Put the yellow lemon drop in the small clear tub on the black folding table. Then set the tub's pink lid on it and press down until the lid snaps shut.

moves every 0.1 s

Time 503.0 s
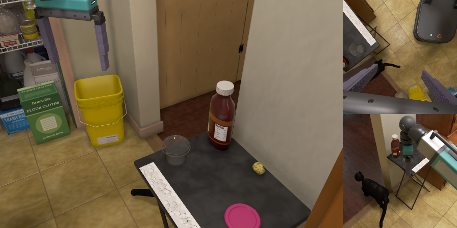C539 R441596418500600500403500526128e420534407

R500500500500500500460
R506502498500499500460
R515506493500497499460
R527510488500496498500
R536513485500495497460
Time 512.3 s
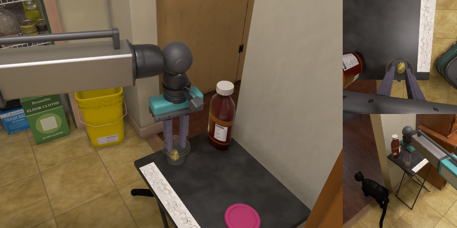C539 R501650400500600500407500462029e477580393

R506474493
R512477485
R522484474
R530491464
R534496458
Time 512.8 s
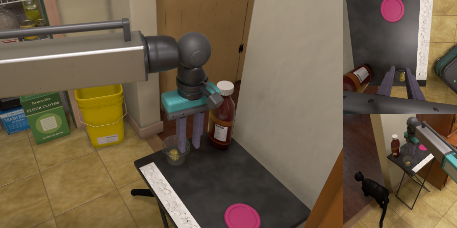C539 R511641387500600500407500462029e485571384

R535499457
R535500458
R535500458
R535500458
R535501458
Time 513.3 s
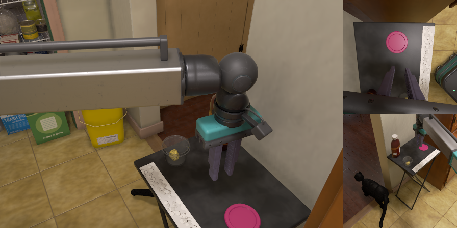C539 R529641364499600501407500462029e502571364

R532503461
R527505467
R520508476
R513510484
R506508493
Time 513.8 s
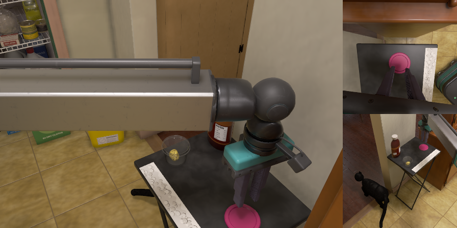C539 R539645350500600500407500462029e514574350

R502503498
hold
R500499500
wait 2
R500504500500500500540
R500509500500500500540
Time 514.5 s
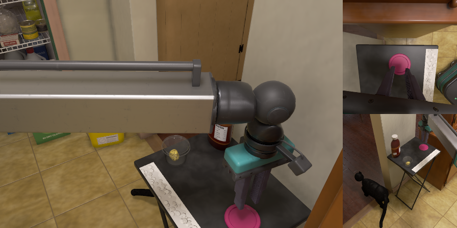C539 R540646350500600500407500462029e515575350

R500514500500500500540
R500516500500500500540
R500519501500500500540
R500521501500500500540
R500520501500500500532
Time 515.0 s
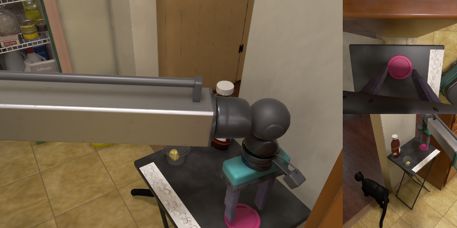C539 R540655350500600500407500462069e515583350

R501517500
R500514500
R500512500
R500509500
R500506500
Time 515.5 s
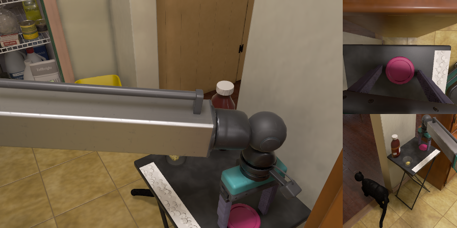C539 R540662350500600500407500462101e515589350

R500503500
hold
hold
R500500500500500500480
hold
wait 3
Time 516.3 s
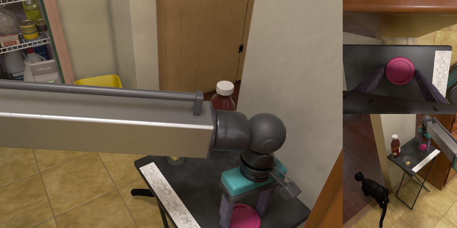C539 R540663350500600500407500462084e515590350

hold
R500498500
R500491500500500500496
R500481500
R500469501
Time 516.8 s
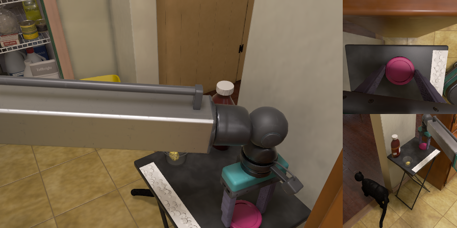C539 R540657350500600500407500462084e515587350

R498461502
R493455508
R487455515
R479464526
R471477535
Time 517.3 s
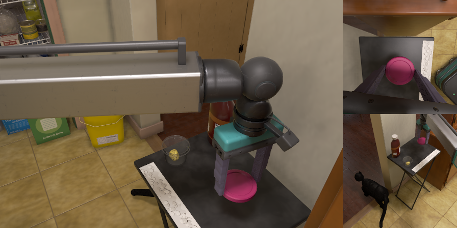C539 R533637359500600500407500462084e510568356

R467489540
R465496542
R465499542
R465500543
R466500543
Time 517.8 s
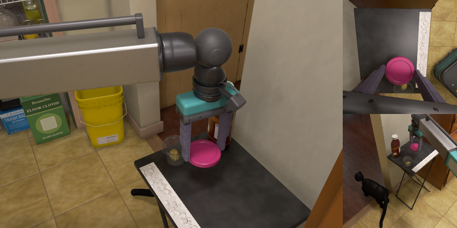C539 R516635381500600500407500462084e493565375

R466501542
R469501537
R473501532
R480502525
R486503518
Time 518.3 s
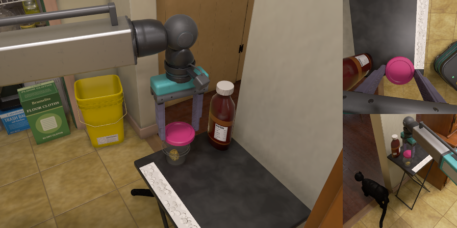C539 R502636398500600500407500462084e479566391

R493502509
hold
hold
hold
R500507500
R500514500
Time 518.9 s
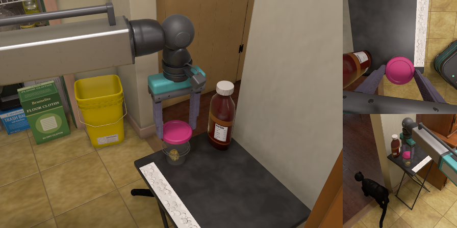C539 R501637400500600500407500462084e477567393

R500520500
R500521500
R500519500
R500515500
R500509500
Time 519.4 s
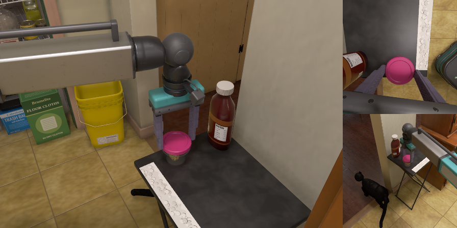C539 R501647400500600500407500462084e477576393

R500505500
R500502500
hold
hold
R500501500500500500510
R500501500500500500508
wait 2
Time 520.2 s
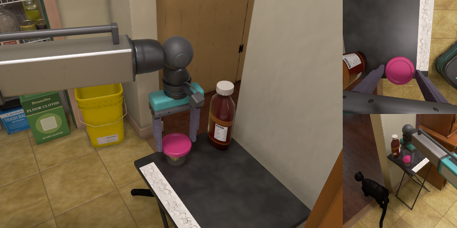C539 R501648400500600500407500462092e477577393

hold
hold
R500496501
R500490501
R500489501
hold
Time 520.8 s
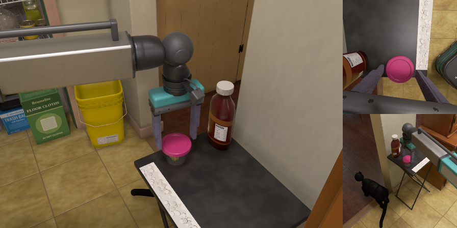C539 R501645400500600500407500462092e477575393

R500499500
hold
hold
R500500500500500500464
hold
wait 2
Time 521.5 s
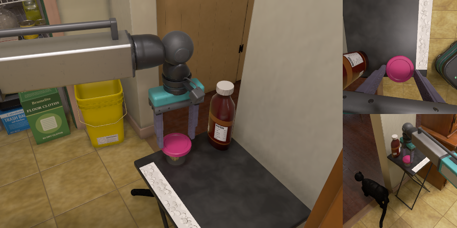C539 R501645400500600500407500462070e477574393

hold
hold
R500502500
R500507500
R500511500
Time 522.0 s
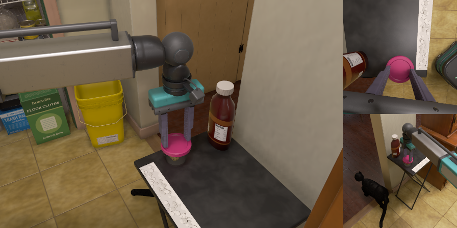C539 R501646400500600500407500462056e477576393

R500511500
R500513500
R500515500
R500516500
hold
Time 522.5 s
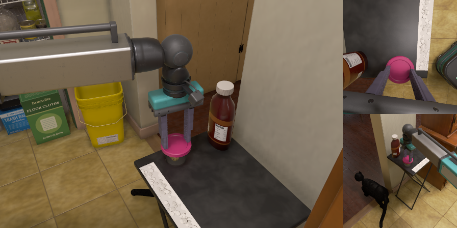C539 R501647400500600500407500462056e477577393

hold
hold
R500501500500500500540
R500487500500500500540
R500469500500500500540
R500456500500500500540
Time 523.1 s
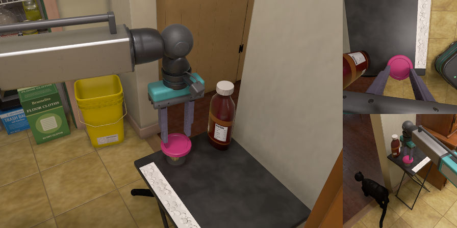C539 R501639400500600500407500462057e477571393

R500456500500500500540
R500461500500500500532
R500469500
R500477500
R500488501
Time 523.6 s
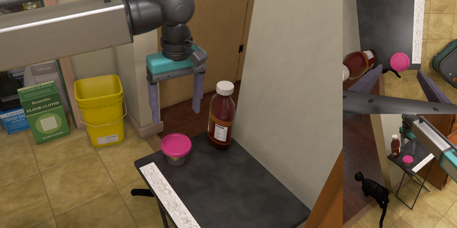C539 R501622400500600500407500462100e477555393

hold
R500500500
hold
hold
hold
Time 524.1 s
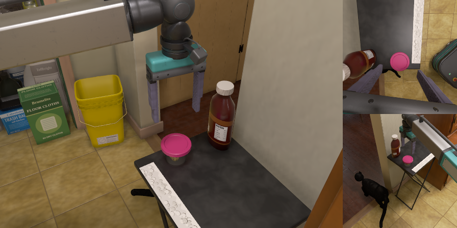C539 R501622400500600500407500462100e477554393

hold
hold
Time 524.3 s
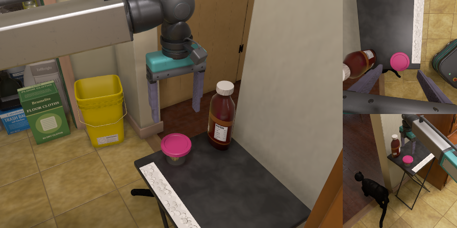C539 R501622400500600500407500462100e477554393

hold
hold
hold
hold
hold
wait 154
done
